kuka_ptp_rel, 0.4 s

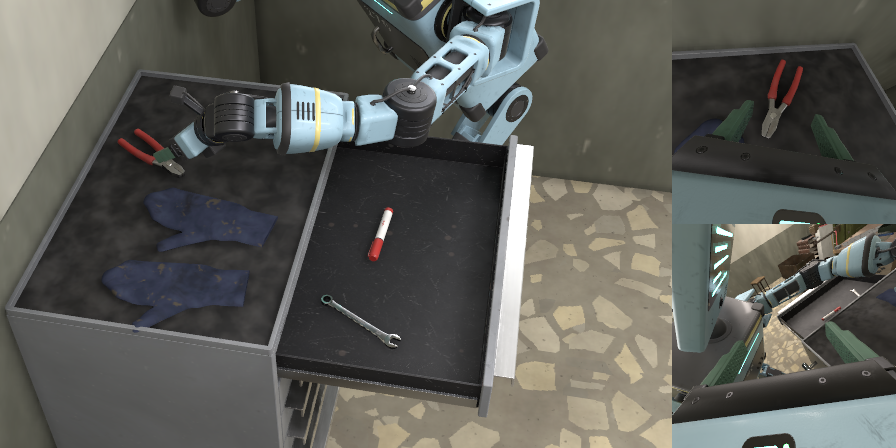R joints 101 13 -8 98 -61 103 -5, 409 -93 394, -36 89 -29, 93 32 -18, 110. L joints 125 30 -85 57 -55 63 -48, 708 129 175, 25 -71 -66, -94 -34 2, 82. Torso joints 365. Camera 1243 1471 1382, -39 -59 -71, -83 56 -1

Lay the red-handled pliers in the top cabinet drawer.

L: PTP_REL {A1 -0.68, A2 -4.72, A3 -0.20, A4 -4.38, A5 -0.87, A6 -1.57, A7 0.56}
